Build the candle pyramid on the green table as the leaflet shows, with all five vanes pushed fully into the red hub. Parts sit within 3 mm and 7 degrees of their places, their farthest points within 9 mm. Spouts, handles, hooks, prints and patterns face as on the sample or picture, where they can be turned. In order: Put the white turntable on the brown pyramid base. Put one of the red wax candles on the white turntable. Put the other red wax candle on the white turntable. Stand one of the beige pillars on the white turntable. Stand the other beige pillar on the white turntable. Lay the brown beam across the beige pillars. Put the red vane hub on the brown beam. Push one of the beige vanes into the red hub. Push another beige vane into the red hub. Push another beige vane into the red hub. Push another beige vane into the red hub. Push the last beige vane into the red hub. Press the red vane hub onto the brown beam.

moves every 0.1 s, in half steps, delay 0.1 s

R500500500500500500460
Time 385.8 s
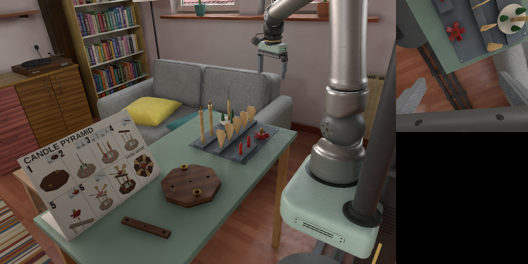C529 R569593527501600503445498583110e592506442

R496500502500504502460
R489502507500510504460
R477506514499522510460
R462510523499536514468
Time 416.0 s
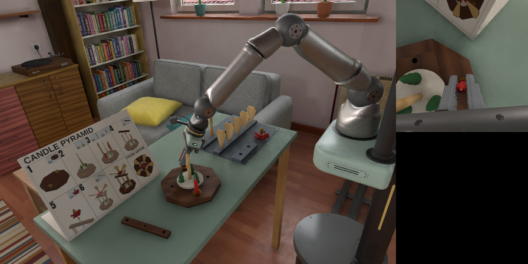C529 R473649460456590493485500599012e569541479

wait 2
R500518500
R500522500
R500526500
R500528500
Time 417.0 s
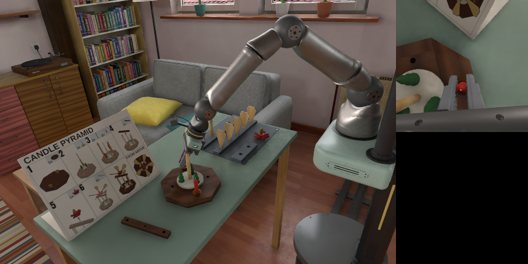C529 R473651460456589493485500599012e568542479

hold
R502510500
R502500500
R502498500
hold
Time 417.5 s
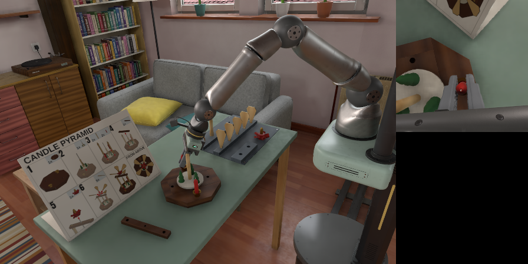C529 R473651460456590493485500599012e568542479

hold
R502498500500500500520
hold
hold
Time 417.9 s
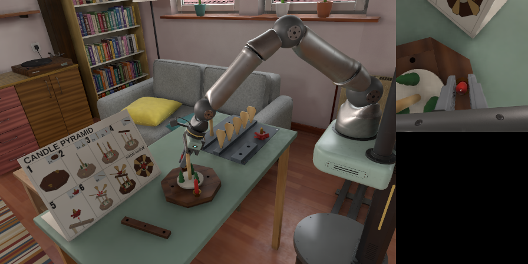C529 R474651460456590493485500599031e568542479

hold
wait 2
R506488500
R512472501
R524450504
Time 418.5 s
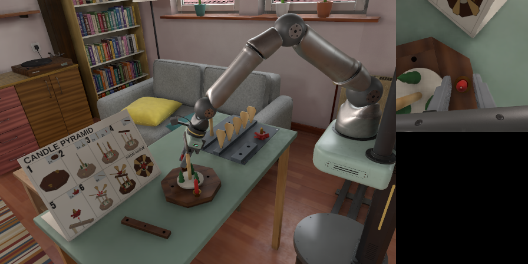C529 R474649460456590493485500599032e569541479

R533434509
R540428523500504500500
R543432542500508500500
R543436562500512500500
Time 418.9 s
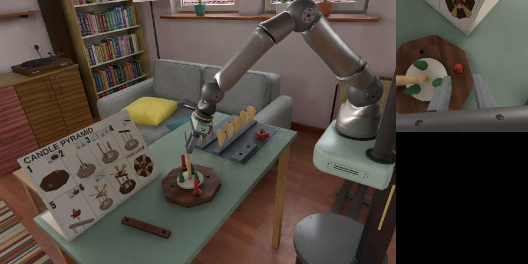C529 R482635464456590494487500599032e578531481

R544440578500516500506
R545444584500516502500
R545446586500516502500
R543446586500518500500
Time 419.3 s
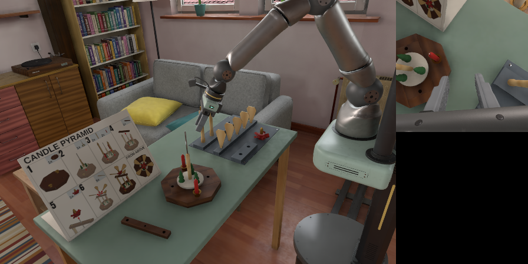C529 R492621481454589499498500600038e592520487

R537450587502518500500
R521464592502516502500
R502482594500516502500
R492494578500512500500
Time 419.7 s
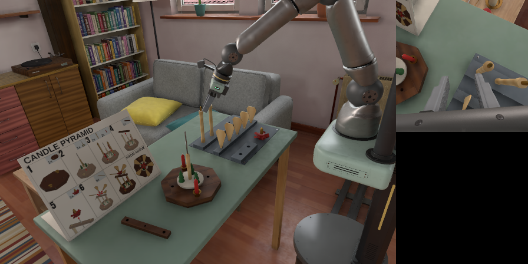C529 R499612501454588505511500599038e603514492

R492498552500508500500
R494500526
hold
R500500500
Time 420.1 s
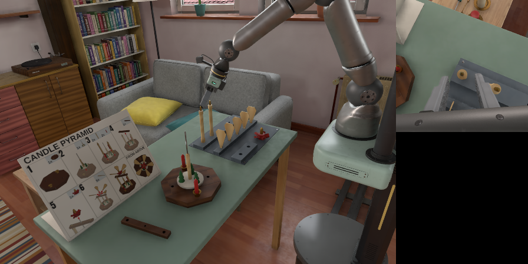C529 R497612511454588508516500599038e602515495

hold
R500502500
R492514501
R486526503
R484528503500500502500
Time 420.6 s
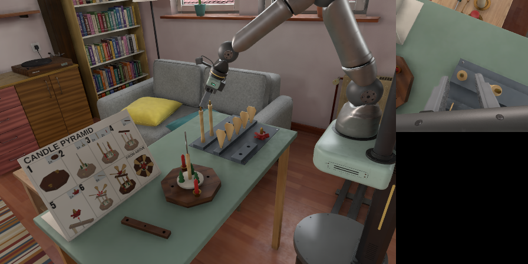C529 R496614511454588508516500599038e601515496

R488524501
R492516501
R494510502
hold
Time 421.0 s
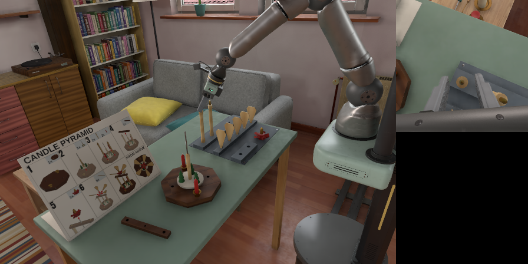C529 R493618511453588508516500599038e597518496

hold
R500500500500500500462
hold
hold
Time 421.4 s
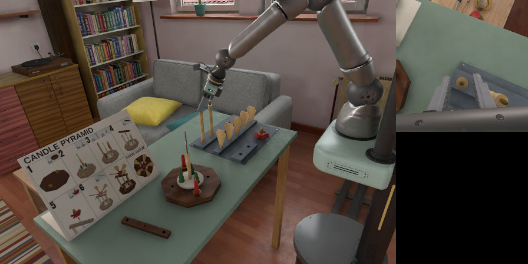C529 R493618511453588508516500599017e596518497

hold
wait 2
R500490500
R500480498
R498466496
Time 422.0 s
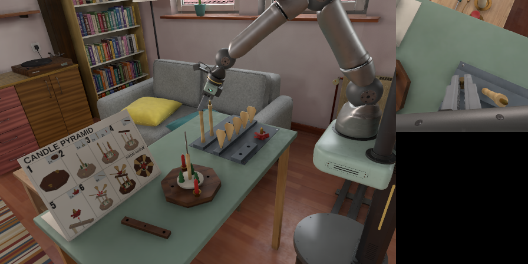C529 R493618511453588508516500599006e597518496

R493458489
R480462470500494500500
R464474449500490500500
R450488428500488500500
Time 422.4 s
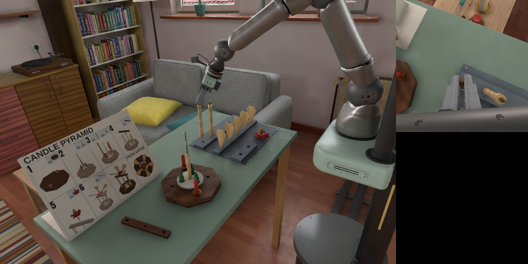C529 R491610508453588507515500599006e599517495

R441494413500486500500
R437496409500484500500
R437498409500482500500
R437498409500484500500
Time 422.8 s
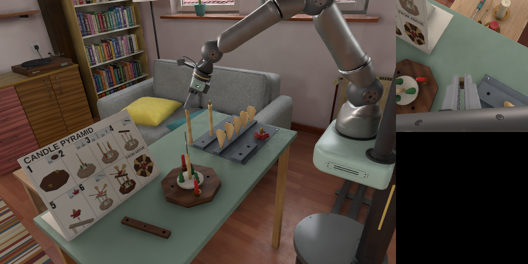C529 R479608490453588502504500600006e590521491

R439498407500484502500
R449496406500484502500
R462496405500484502500
R478498400500484500500
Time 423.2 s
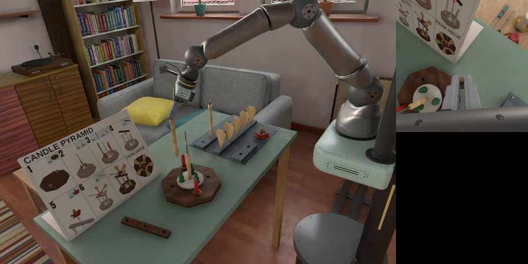C529 R466607470453588496492500600006e580530485

R492500397500484500500
R506500396500484500500
R514504403500484500500
R512516431500490500500
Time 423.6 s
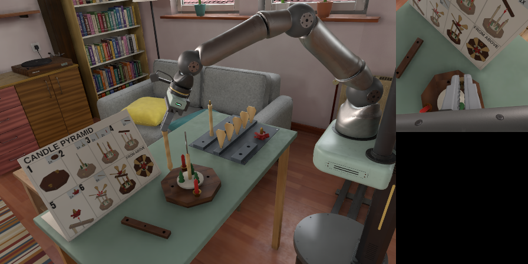C529 R464607447454588491479500598006e575534477

R507524460498494500500
R503524484
R500518496
R500510500
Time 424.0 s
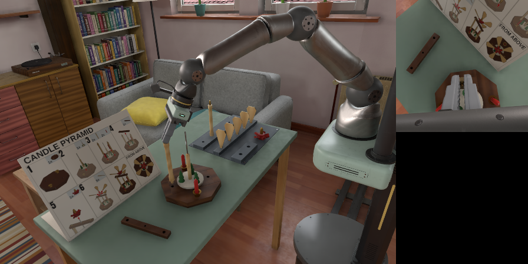C529 R465611437455588487474500597006e575536473

hold
hold
hold
R500502500
R500504500
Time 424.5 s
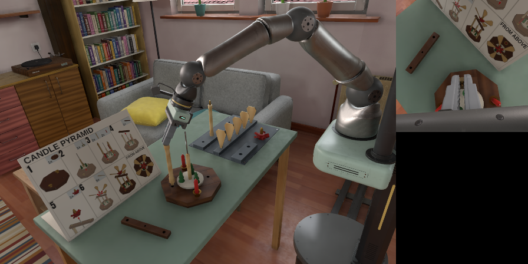C529 R465612437455588487474500597006e574536473

R500508502502500502500
R498512502
R500514500
R500516500
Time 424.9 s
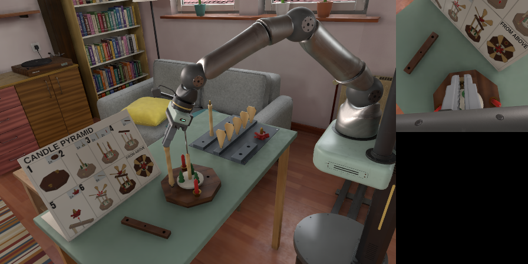C529 R465615437454588488474499597006e574536473

R500516502
R498524502
R498528502
R500530502
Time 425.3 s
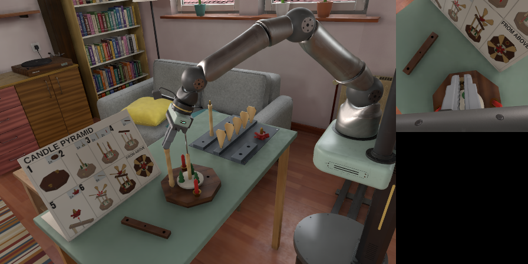C529 R465616437453587488474500597006e574537473

R502530502
R502530502
hold
hold
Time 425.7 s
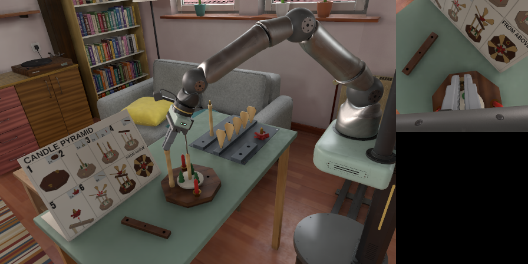C529 R465617437452587487474500597006e574537473

hold
R500526502
R500530502
R500532500
R500532500
hold
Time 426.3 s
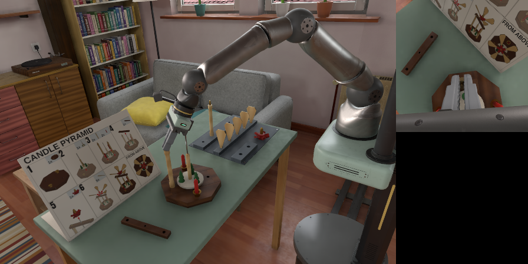C529 R465618437452587487474500597006e573537472

hold
R502516502
R504502502
R502500502
R500498502
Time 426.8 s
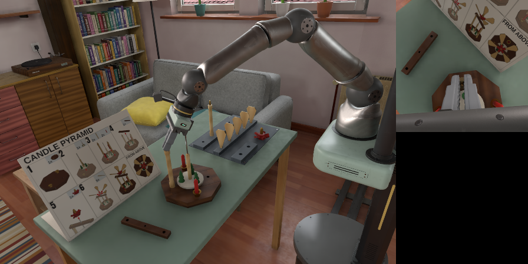C529 R465618437453587488474500597006e574537472

hold
hold
R500498500500500500522
hold
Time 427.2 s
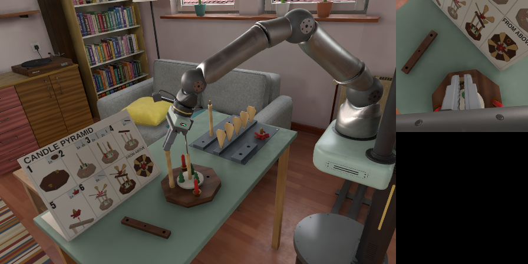C529 R465618437454588488474500597006e573537473

hold
hold
hold
hold
R510484503
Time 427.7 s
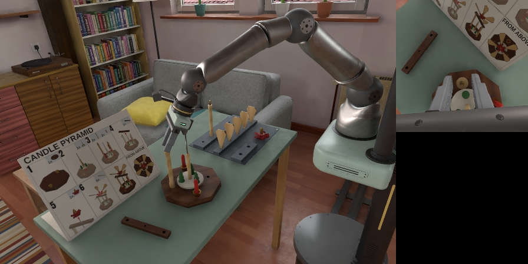C529 R465617437454588488474500597028e573537473

R519466508
R527442518500504500500
R530430530500506498500
R532434551500510498500
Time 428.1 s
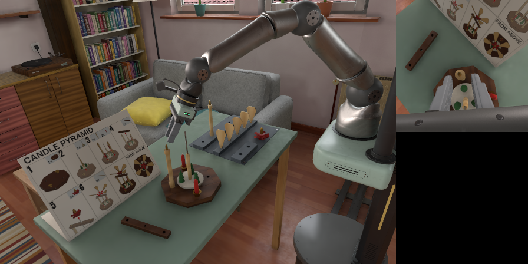C529 R470608440454588489476500597028e578532474

R533448569500514500510
R537472585500516498500
R541490594500516498500
R540500600500516498500
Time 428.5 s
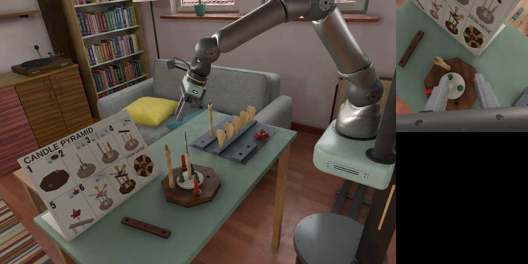C529 R478599456453588493486500599038e588523480

R542500600500516498500
R542500600500516498500
R542500600500516500500
R542502598500516500500
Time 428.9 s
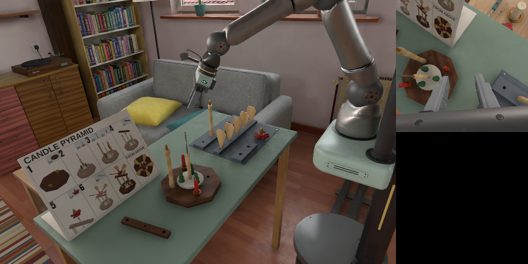C529 R487599478454589499498500600038e598517486

R542500598500516498500
R542500600500516498500
R542500600500516498500
R542504598500514498500
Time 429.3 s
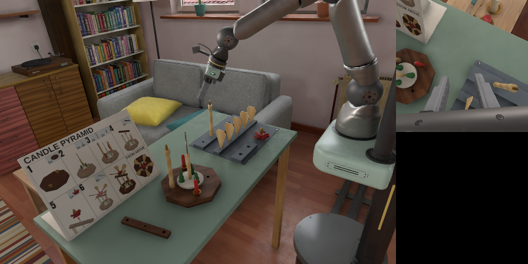C529 R496599500454589504510500599038e606513491

R541514592500514498500
R534536579500516498500
R527554562500516500500
R519554544502512500500
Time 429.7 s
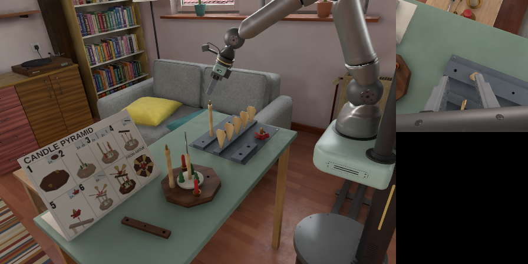C529 R505604519456589509522501598038e610511495

R512540527502508498500
R505522510
hold
R500500500
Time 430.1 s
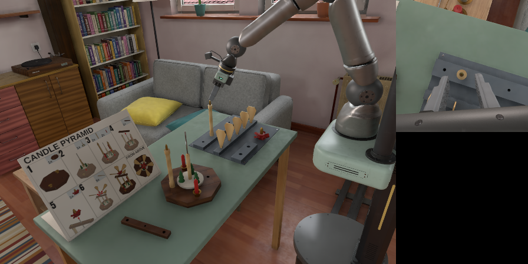C529 R507612524457589512527500596038e607513497

hold
hold
hold
R494512500498500502500
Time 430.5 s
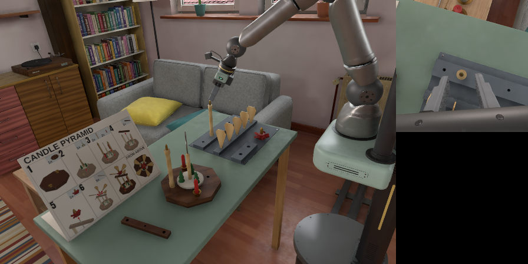C529 R507612524457589512526500596038e607513497

R486524501
R484528503
R488524503
R494516502
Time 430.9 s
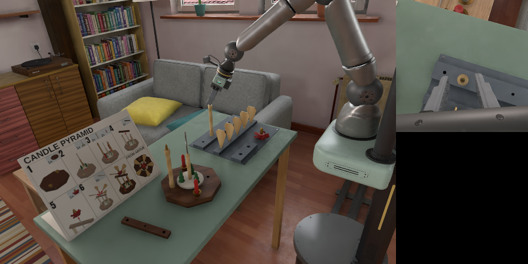C529 R504616524456589511526501596038e604514498

R496510502
R498504500
hold
R500500500500500500462
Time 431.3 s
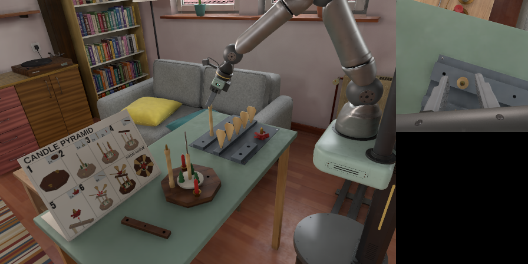C529 R503618524456589511526501596038e602515499

hold
hold
hold
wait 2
R500494500
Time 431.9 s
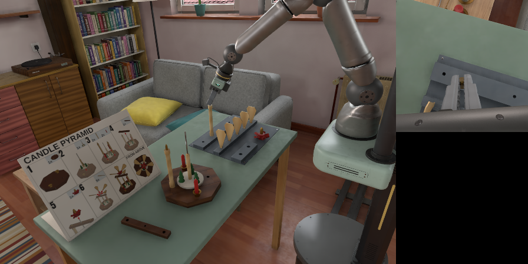C529 R503618524456589511526501596006e602515499

R500484500
R500468498500498500500
R499458492
R492462471500494500500
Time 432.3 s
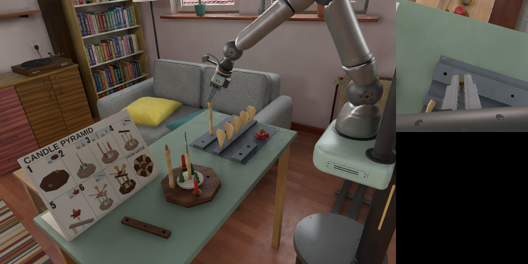C529 R503613524456589511526501597006e604514498

R484472449500490500500
R478484426500486500500
R473492406500482500500
R472498397500480500500
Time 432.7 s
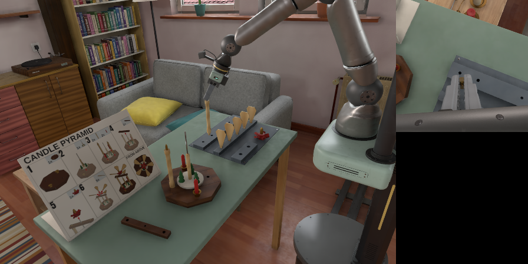C529 R500608511455589507517501598006e605513495

R474498398500478500500
R480498396500478500500
R488498397500480500500
R494498395500480500500
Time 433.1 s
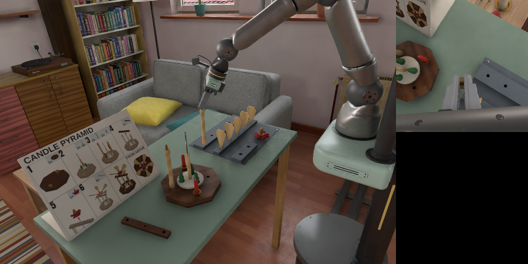C529 R495607488455589500501500600006e602514491

R498498396500480502500
R504498396500480502500
R510498395500480500500
R512500399500480500500
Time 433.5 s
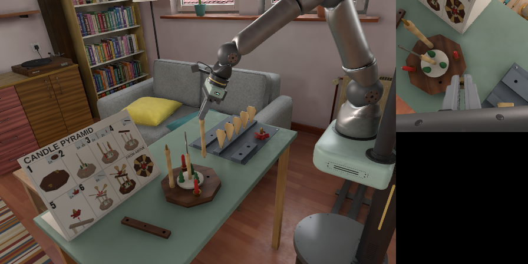C529 R495607465455589494486500599006e601515485

R511504411500482500500
R507514438500488500500
R503522466500494500500
R501524488
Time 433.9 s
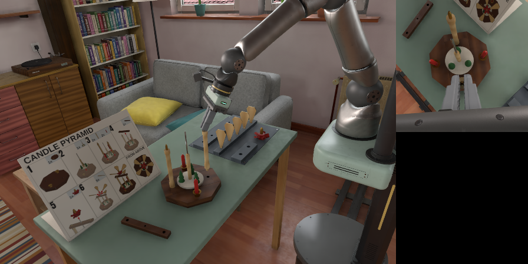C529 R497609448456589489475499597006e600516480

R500518496
R500508500
hold
hold
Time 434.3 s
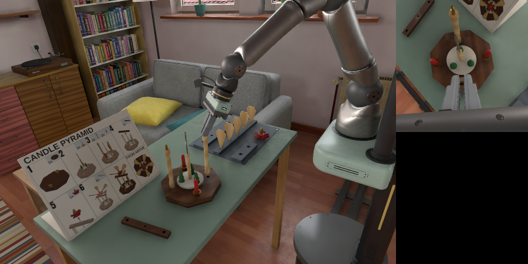C529 R497612447456589489475500597006e598517479

hold
R500502500
R500504500498500498500
R500510500
R498512500
R500514500
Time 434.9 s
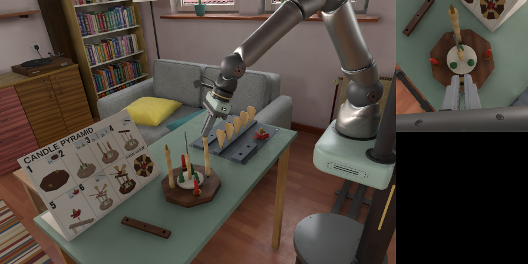C529 R497613447457589488475501597006e597517480

R500516500
R500518500
R500522500
R500524500
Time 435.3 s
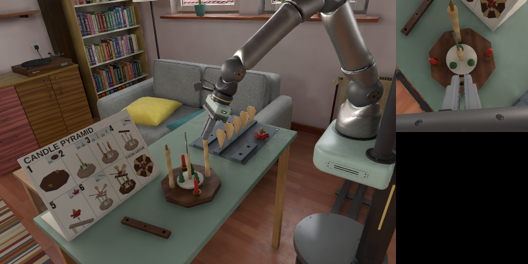C529 R496615447456589488475501597006e596518480

R500526500
R500524500
R502520500
hold
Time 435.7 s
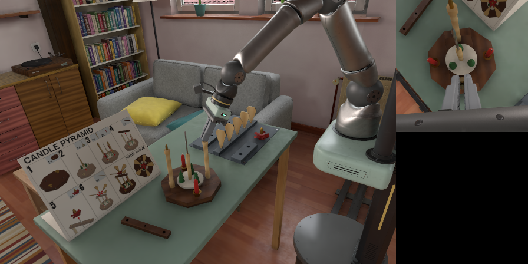C529 R496617447456589488475501597006e595518479

hold
hold
R502508500
R502500500
R502498500
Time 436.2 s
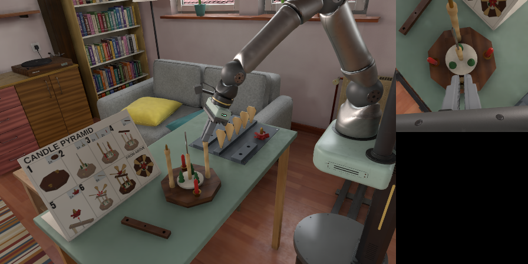C529 R496618447456589488475501597006e595518479

hold
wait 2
R500498500500500500522
hold
hold
